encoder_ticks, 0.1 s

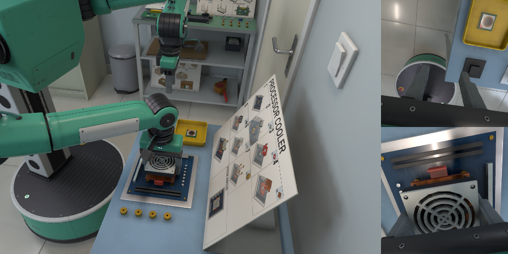R joints 91 36 -98 88 -89 83 -53, 652 -199 38, 0 -1 -100, -97 -26 0, 82. L joints 102 29 -96 103 100 -86 88, 552 73 139, 0 -1 -100, 25 -97 1, 48. Torso joints 511. Camera 909 -684 675, -26 71 -66, 93 37 4
3089,2463,930,3054,1031,2989,1443,82,3210,2374,952,3219,3189,1064,3051,48,511

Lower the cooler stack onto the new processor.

3085,2463,929,3053,1028,2986,1443,70,3210,2374,952,3219,3189,1065,3052,48,511
